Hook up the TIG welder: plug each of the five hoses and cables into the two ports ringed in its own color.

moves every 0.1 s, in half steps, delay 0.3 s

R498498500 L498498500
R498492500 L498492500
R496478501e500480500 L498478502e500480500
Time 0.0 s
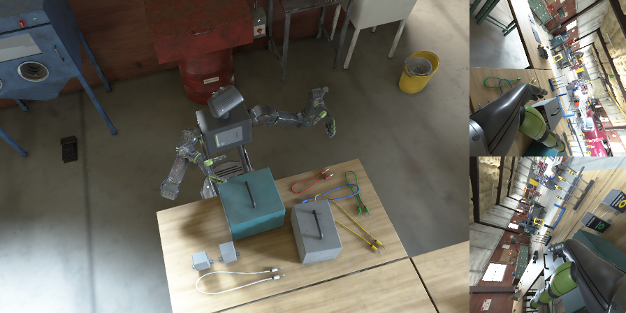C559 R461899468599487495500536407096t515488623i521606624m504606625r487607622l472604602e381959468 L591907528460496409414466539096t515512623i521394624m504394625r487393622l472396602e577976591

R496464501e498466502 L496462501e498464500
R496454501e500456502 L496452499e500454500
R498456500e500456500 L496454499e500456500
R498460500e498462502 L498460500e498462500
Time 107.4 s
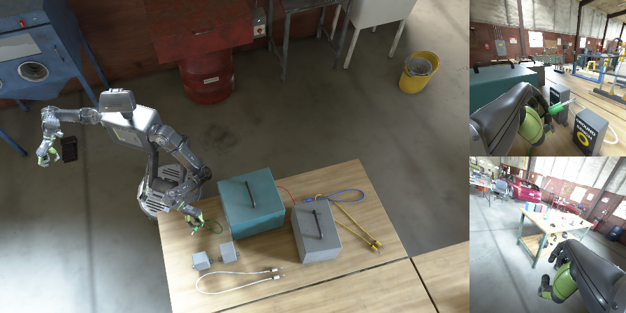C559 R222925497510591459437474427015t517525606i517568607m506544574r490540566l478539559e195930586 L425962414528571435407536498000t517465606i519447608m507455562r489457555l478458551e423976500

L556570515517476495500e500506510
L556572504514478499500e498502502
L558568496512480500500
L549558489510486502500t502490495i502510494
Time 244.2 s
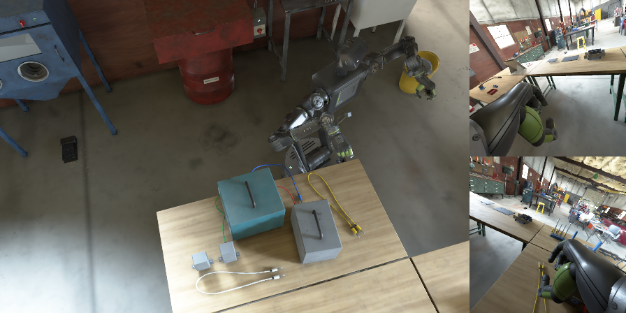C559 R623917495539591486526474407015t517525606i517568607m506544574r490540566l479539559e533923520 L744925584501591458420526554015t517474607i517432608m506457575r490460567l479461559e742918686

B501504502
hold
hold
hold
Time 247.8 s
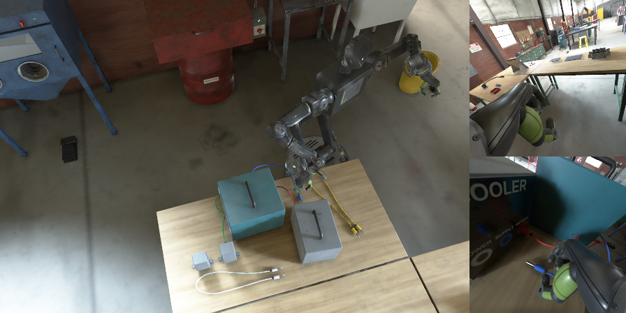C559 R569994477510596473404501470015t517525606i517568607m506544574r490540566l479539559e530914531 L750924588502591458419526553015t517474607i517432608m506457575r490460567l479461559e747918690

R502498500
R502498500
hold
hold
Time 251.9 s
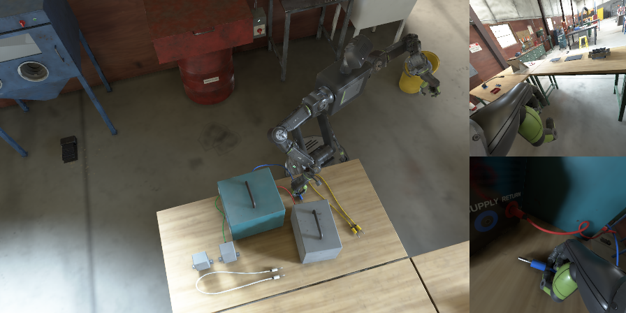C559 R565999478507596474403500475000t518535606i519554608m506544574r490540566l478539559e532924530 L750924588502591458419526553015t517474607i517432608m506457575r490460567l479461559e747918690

Rt501508497m500500497r500500497l500500498
Rt501510495i502490494m500500497r500500497l500500498
Rt502513494i503488493m500500497r500500497l500500498
Rt502514492i503486491m500500497l500501498
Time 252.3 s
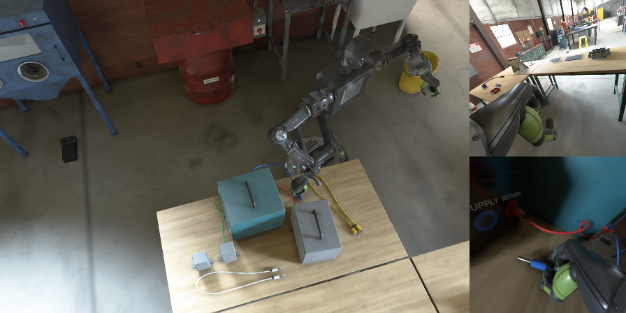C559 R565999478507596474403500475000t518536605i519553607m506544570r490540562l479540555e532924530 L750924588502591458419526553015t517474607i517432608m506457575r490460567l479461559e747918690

Rt502516491i503485490m500500497r500501498l500501498
Rt502517490i504484489m500500497
Rt502515492i503485491m500501498r499501499l500501499
R502488500498500502500i503486491m500501498r499501499l500501499
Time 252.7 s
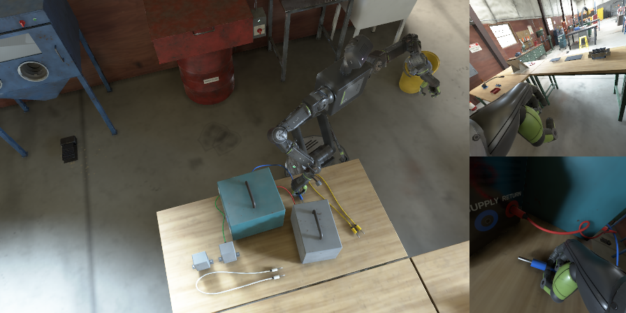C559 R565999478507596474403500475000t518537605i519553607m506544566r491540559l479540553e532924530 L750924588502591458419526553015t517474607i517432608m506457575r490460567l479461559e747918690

R502468500493502503500t501512494i502488493
R503444494487504506500t501508497i502492496r500501499
R509424485480508510500t501507497r500501499
R515434472477508514500r500502499
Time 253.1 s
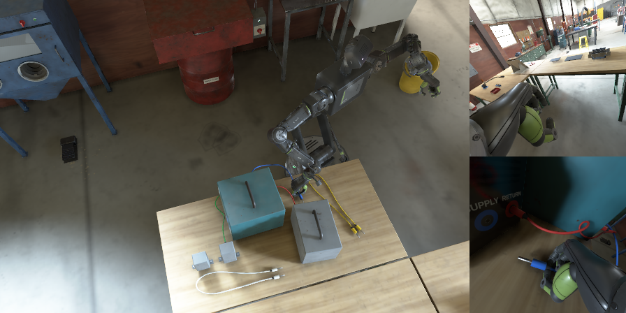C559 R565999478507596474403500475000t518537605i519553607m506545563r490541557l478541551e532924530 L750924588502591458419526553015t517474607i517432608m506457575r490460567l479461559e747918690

R520466459479508512500t502509496i497492495
R517494454484506511500t502511495i496491495
R511508461488506508500t502512494i496490494
R507510475493504505500t503514492i498487491
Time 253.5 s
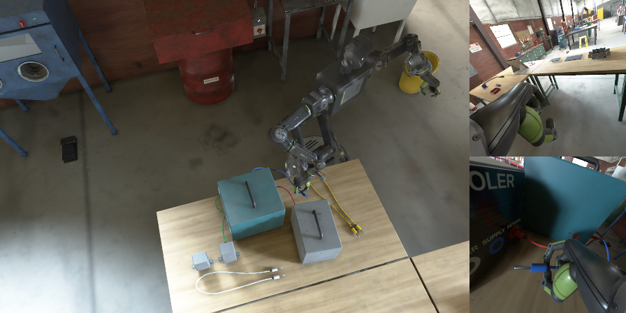C559 R567996475499592461403490480000t517537605i525552608m506545562r490542556l478542551e532923530 L750924588502591458419526553015t517474607i517432608m506457575r490460567l479461559e747918690

Rt502510495i500489493
Rt502507497i501492495
Rt502507497i501493496
R500500502t502509496i501491495
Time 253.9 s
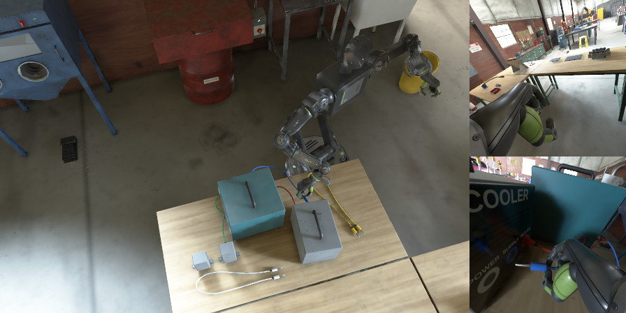C559 R569997466492588453403483485000t516538605i520552608m506545562r490543556l478542551e536935528 L750925587502591458419526553015t517474607i517432608m506457575r490460567l479461559e747918690

Rt503512494i502489492
Rt503514492i503487490
Rt503516491i503485489
Rt504517490i504484488
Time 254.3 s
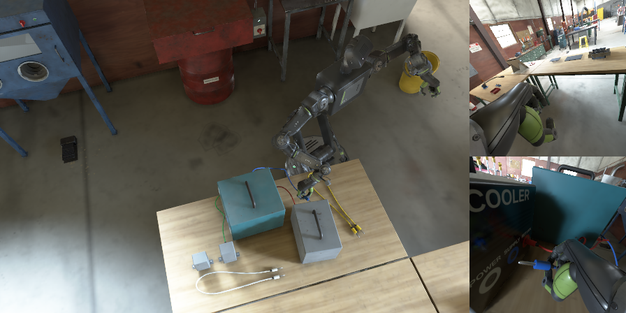C559 R569997466491588453403483485000t517540605i520549607m506545562r490543556l478542551e537935527 L750924588502591458419526553015t517474607i517432608m506457575r490460567l479461559e747918690

R499500504502498498500
R497508506507494495500t504517489i504484487
R492516509511490494500
R490520510514488492500
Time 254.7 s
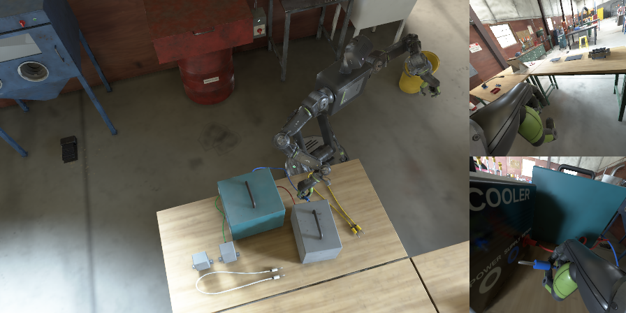C559 R569997466491588453403483485000t516540605i519549607m506545562r490543556l478542551e537935527 L750925588502591458419526553015t517474607i517432608m506457575r490460567l479461559e747918690

R492522511516486491500
R492520511516486491500
R492520511516488493500t503515491i503486489
R494520509514488492500t503511494i503489492
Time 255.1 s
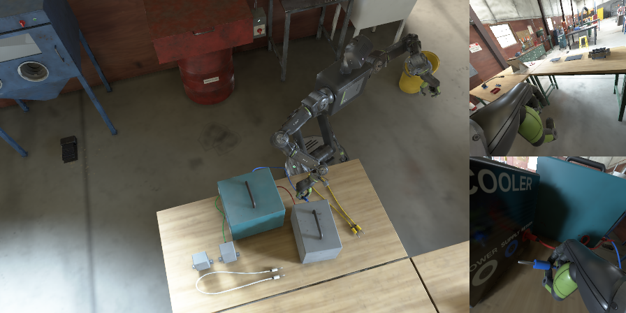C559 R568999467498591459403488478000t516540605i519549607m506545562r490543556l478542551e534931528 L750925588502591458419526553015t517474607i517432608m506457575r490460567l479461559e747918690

R494520509514490492500t503508496i502492494
R495518505509494496500
R498514502
Rt502508496
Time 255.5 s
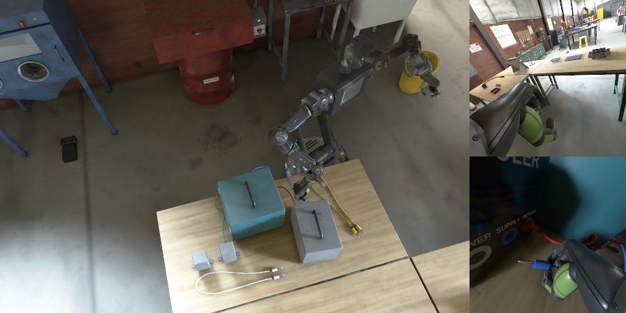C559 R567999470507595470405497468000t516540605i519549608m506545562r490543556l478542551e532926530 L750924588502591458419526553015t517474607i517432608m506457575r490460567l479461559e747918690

Rt503507497i502493495m500500501
R500498502t502501499i501500497m500500502r500498502l500499501
Rt501491501i498512500m500499507r500498504l501498505
Rt501487501i498518500m500499510r500498509l501497506
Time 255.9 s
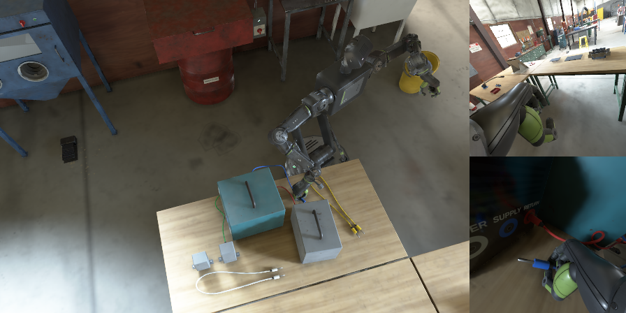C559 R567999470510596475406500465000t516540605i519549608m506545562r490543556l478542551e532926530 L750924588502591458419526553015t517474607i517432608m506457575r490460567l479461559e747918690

Rt500487502i498516501m500499509l501499507
Rt500493501i499510500m500500507
Rt500497500i499503500m500500503r500500502l500500502
Ri500499500l500500501
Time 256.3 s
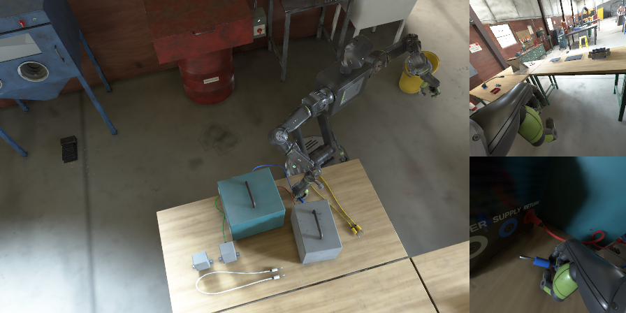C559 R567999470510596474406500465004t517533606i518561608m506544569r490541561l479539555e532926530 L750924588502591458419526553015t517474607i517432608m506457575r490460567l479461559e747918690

Rm500500499
hold
hold
hold
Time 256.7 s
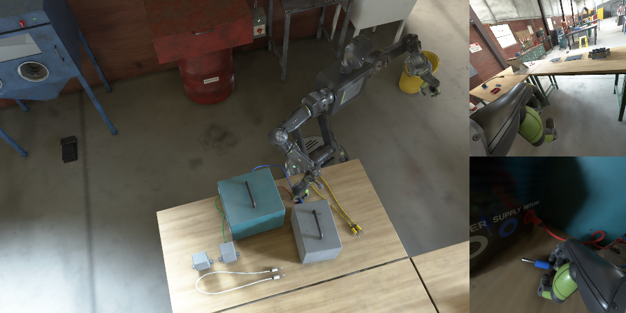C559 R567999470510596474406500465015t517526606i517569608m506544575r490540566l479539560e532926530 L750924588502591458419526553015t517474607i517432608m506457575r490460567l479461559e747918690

R497496504500490500500
R493494505500482500500
R491494506500478500500
R493494507498478500500
R495496505
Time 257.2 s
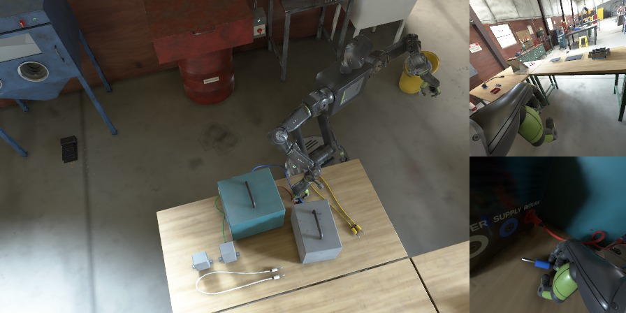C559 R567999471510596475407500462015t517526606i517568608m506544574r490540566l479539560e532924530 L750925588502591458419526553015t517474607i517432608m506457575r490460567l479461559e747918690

R500498502500496500500
R500498500
hold
Rt500505500i500495500
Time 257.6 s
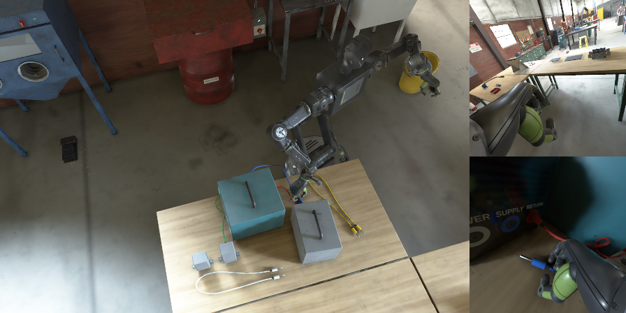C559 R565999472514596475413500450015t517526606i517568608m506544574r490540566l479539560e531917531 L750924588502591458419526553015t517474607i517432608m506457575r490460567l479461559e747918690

hold
Ri500495500
Ri500495500
Rt500501500i500495500
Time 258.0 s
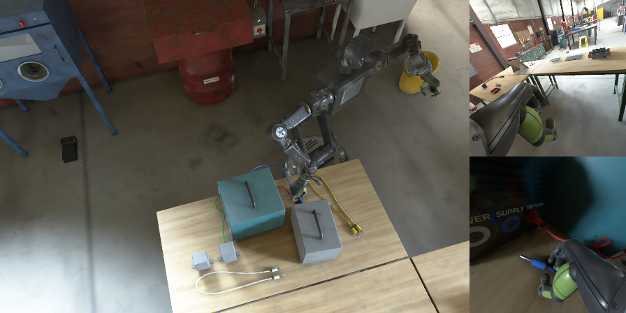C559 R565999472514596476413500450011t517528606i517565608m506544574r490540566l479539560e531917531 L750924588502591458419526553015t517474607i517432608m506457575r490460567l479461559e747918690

Rt500502500i500495500
Rt500503500i500495500
Rt500504500i501495500
Rt500504500i501495500
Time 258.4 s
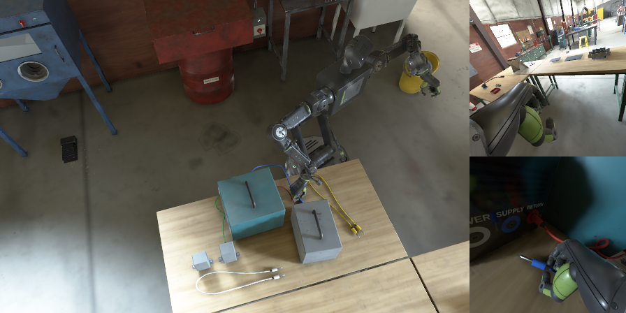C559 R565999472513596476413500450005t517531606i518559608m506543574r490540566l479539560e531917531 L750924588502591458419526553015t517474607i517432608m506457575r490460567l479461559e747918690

Rt500503500i501495499
Rt500501499i500497498
Rt501503497i501495496m500500498r500500499l500500498
Rt501506496i501494496m500500497r500500497
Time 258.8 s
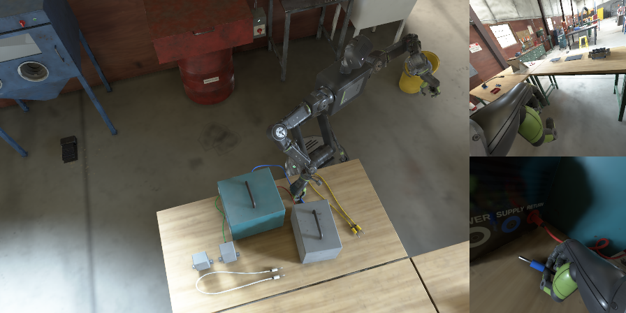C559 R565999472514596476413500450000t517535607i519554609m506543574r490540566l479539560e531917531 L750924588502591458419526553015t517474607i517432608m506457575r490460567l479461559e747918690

Rt501507497i501494497m500500497l500500497
Ri501493497m500500497r500500497
Rt501508496i502492496r500501498l501501498
Rt501509495m500500498r500501498
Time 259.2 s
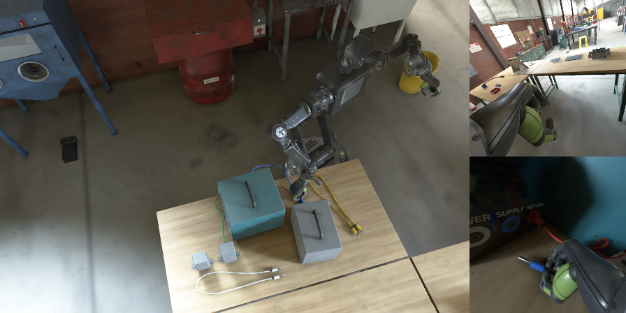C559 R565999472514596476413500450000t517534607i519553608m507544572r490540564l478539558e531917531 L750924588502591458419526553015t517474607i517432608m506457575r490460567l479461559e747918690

Rt501510495i501491494
hold
Rt502511494i501489493m500500499r500500499l500500499
hold
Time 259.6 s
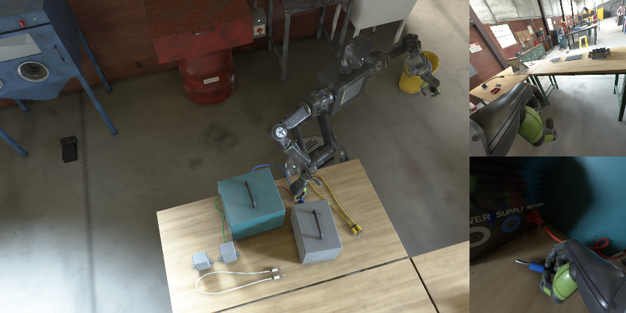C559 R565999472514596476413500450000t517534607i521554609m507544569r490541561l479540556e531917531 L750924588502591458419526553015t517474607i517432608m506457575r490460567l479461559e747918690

Rt502513494i503489493m500500498r500500499l500500499
Rt502513493i503488492r500501499
hold
Rt501507496i502493496
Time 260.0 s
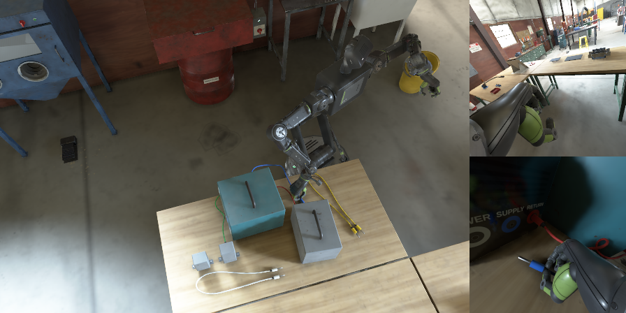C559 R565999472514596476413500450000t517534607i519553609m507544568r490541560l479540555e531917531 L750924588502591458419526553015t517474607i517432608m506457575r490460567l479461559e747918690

Rt500499500i500499500m500500501r500499501
Rt500498500i499502500
Rt500495501i499504500
Rt500491501i498513499m500500502r500500501l500500502
Rt500495499i499511499m500499503r500500502
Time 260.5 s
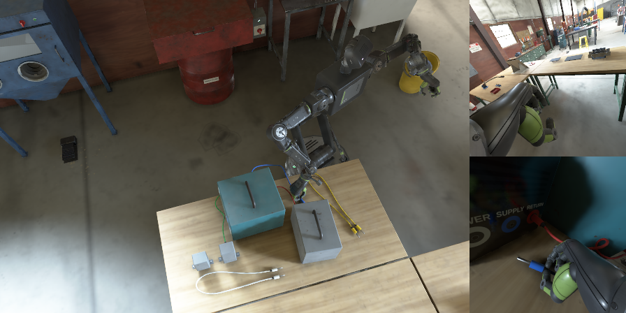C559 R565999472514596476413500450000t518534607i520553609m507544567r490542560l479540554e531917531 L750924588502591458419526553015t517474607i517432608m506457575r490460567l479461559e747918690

Rt500500499i499506499m500500505r500499503
Ri500502500r500499503l500500502
R500500502m500501503
R502504502r500500502l500500502
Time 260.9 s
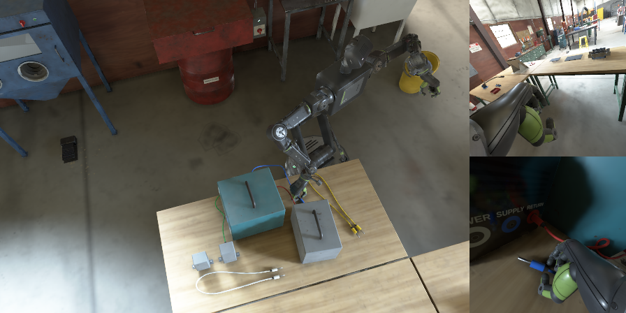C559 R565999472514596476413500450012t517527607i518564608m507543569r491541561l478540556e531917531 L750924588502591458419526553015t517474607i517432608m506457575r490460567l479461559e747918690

R504504503
R502502502l501499502
Ri500499500
hold
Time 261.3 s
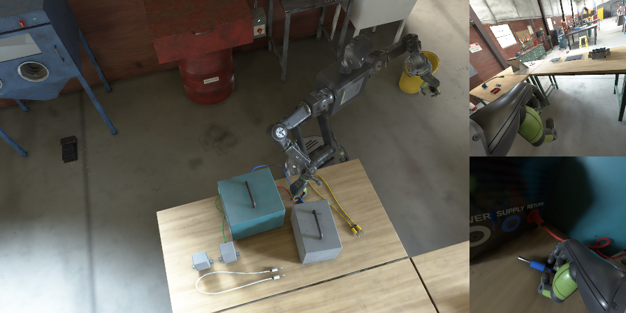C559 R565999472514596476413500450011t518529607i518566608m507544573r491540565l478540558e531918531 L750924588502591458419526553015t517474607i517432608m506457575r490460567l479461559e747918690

Rt500505500i500495500r499500501
Ri501495500
Ri501495500
Ri501495500
Rt500501500i500495500
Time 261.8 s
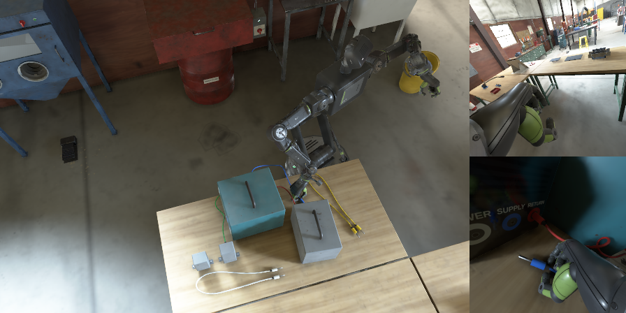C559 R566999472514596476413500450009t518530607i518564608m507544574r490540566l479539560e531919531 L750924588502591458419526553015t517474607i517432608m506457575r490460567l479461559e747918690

Rt500502500i500495500
Rt500503500i500495500
Rt500502498i500497498
Rt501510494i502489493m500500498r500501498l500500498
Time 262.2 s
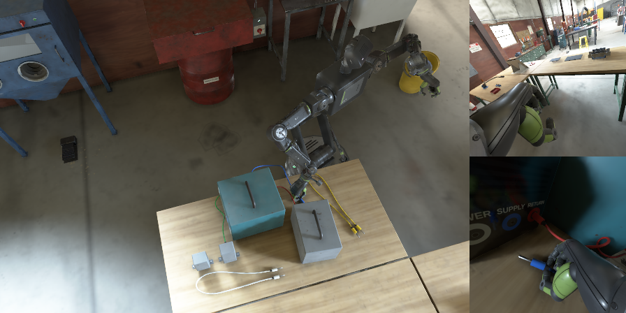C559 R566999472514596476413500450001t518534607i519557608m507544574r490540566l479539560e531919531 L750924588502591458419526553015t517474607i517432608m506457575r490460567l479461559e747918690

Rt502517489i504484488m500500497r500500497l500500497
Rt502518489i503482488m500500497l501500497
Rm500500497r500500497l501501497
Rm500500497r500500497
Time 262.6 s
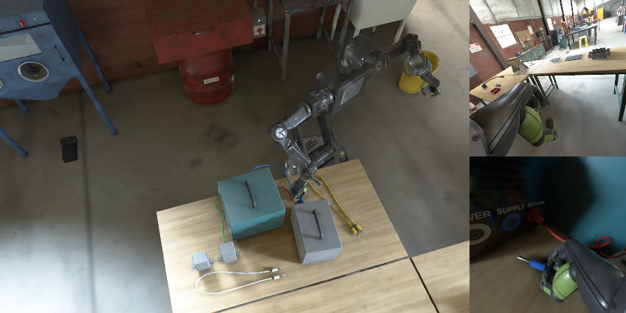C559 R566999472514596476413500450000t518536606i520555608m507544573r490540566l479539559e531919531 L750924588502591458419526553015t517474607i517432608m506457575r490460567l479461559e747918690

Rm500500497r500500497l500500498
Rm500500497r500500497l500500498
hold
Rt503518490m500500497r500501497l500501498
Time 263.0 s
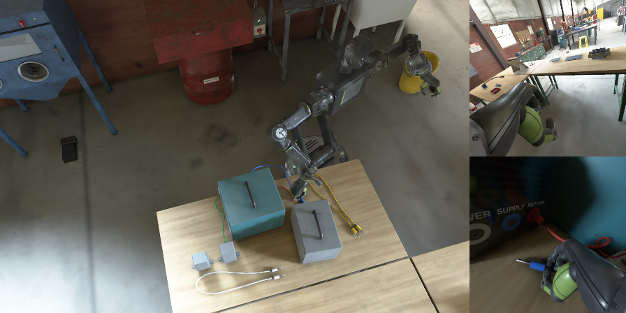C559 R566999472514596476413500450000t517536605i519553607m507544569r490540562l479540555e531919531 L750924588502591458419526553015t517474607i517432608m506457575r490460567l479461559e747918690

R500496502
R500490502498506500500
R502482502496512501500m500501498r500501499l500501498
R504472501492520501500
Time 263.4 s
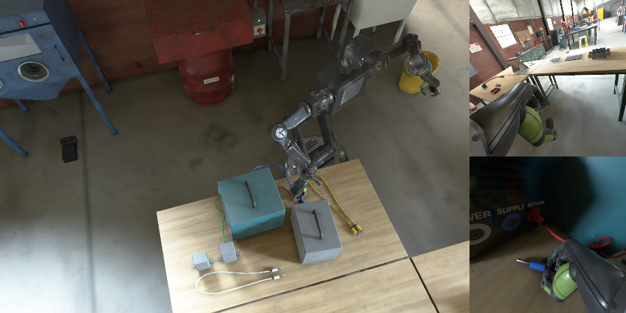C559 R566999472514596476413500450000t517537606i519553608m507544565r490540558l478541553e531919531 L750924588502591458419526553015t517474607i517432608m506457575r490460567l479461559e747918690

R504464499487528502500
R507468493487532502500r500501499
R510474488487532502500
R511478486487534504500
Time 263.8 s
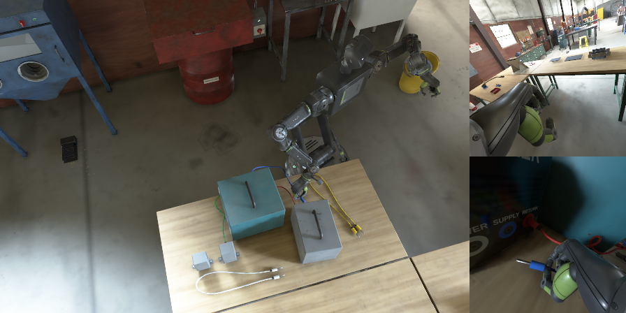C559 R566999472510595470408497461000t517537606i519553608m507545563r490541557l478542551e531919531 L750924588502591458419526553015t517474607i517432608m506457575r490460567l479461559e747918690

R511480484487532504500
R510484488489528502500
R510486492492522501500
R507488493494516501500
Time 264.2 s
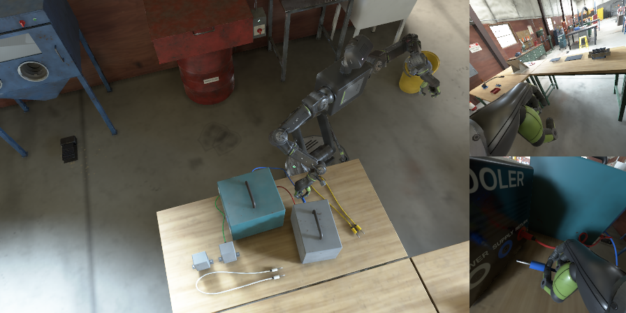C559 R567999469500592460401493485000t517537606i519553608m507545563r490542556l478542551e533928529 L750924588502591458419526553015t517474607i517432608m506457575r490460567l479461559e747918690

R503490494494512501500
R500494498
hold
hold
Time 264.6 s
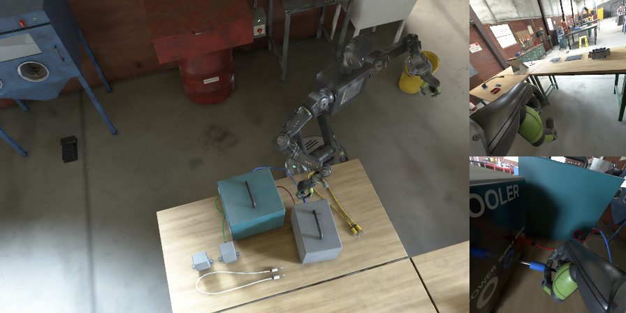C559 R569997466493589456400492500000t517537606i519553608m507545563r490542556l478542551e537936527 L750925588502591458419526553015t517474607i517432608m506457575r490460567l479461559e747918690

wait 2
R498508491492490501500
R495514481484482501500
R496510487488486500500
hold
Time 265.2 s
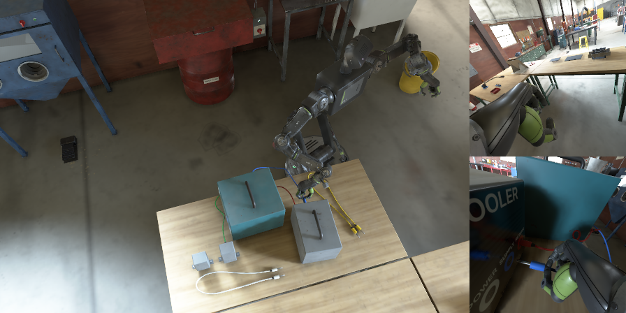C559 R569997466492589454400492501000t517537606i519553608m507545563r490542556l478542551e538937527 L750925588502591458419526553015t517474607i517432608m506457575r490460567l479461559e747918690

hold
hold
hold
hold
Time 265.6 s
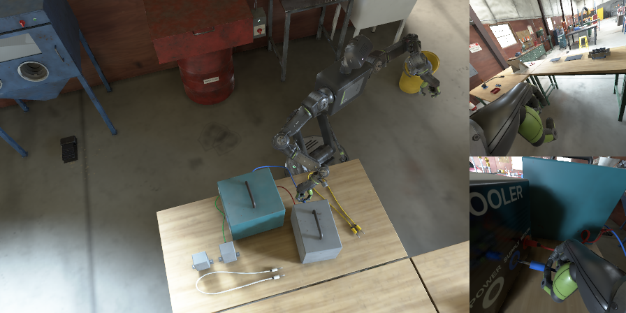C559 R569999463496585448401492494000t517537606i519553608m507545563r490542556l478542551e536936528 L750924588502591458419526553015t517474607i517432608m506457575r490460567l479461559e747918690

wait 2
R499500496
R497500493
R497502493
R495506495
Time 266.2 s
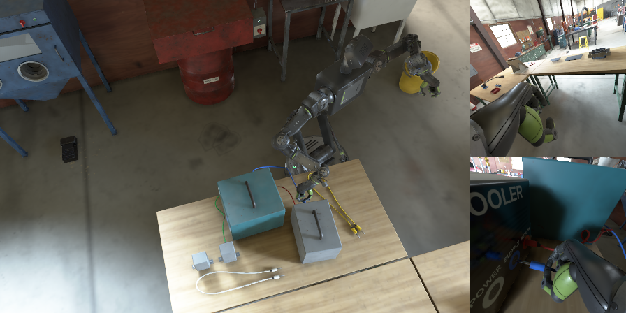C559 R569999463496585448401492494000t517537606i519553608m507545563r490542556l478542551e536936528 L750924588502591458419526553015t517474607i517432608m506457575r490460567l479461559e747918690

R495508495
R494508497
R494508497
R494508497
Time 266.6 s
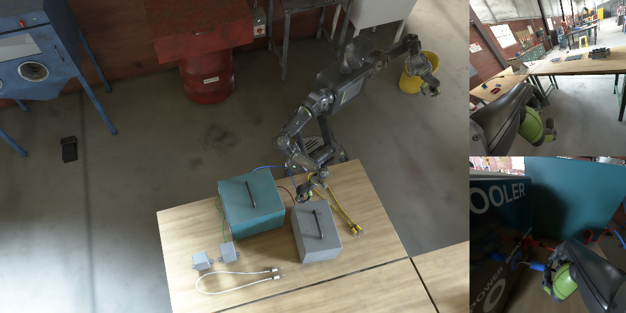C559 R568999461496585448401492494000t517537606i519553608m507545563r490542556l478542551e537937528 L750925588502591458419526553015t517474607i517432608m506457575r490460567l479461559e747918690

R497504495
R499498496
R501496496
R501496496
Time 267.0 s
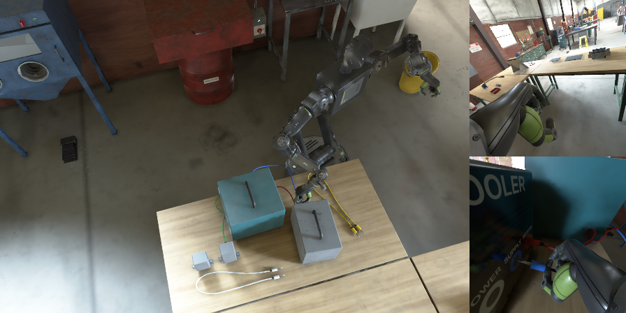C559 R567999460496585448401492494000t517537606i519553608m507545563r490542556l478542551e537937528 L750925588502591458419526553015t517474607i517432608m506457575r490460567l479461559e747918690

hold
hold
hold
R500498500
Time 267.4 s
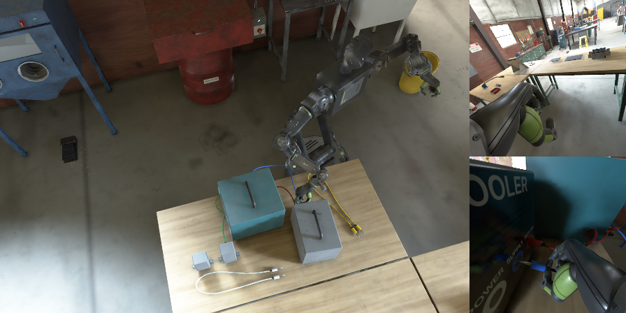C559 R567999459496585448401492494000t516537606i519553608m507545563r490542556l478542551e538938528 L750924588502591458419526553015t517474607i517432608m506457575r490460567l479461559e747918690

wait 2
R504492499
R509484498
R511480498
R511480496
R512480492
R512484492
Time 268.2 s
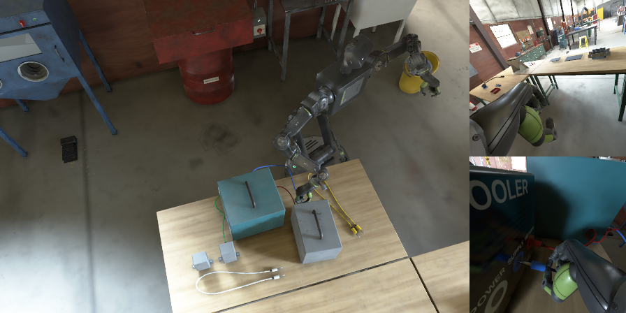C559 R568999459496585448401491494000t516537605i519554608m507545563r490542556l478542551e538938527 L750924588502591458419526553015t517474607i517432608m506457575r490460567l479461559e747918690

R507490493
R505492493
R504494489
R505496483
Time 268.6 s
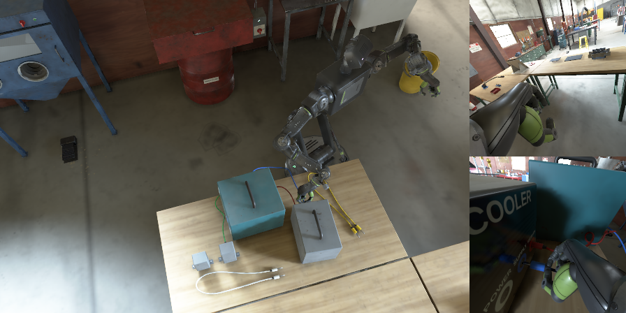C559 R570998459496585448401491494000t516537605i519554608m507545563r490542556l478542551e538938527 L750924588502591458419526553015t517474607i517432608m506457575r490460567l479461559e747918690

R505496485
hold
hold
hold
